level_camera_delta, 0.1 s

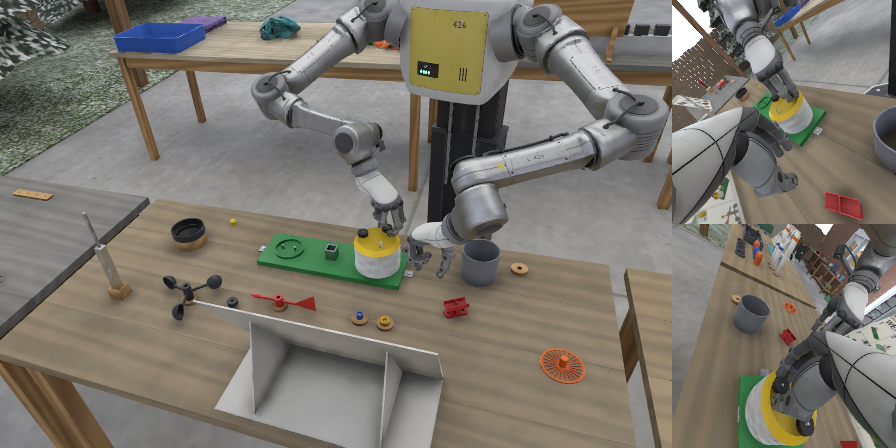R 77 727 968, -2 100 0, 61 1 -80, 24, tips 15 30 133, 25 71 135, 7 70 134, -11 46 61. L 157 716 797, 0 100 1, 75 0 -67, 33, tips 15 -26 134, 26 -75 135, 7 -75 136, -11 -44 71. Base. Camera 847, -4 59 81, 100 7 0

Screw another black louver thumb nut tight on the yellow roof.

R500498498500450498502t500499500i500501500m500502500r500499504 L500500500500500500501t500500499i500500500m500500500r500500500 B500500500
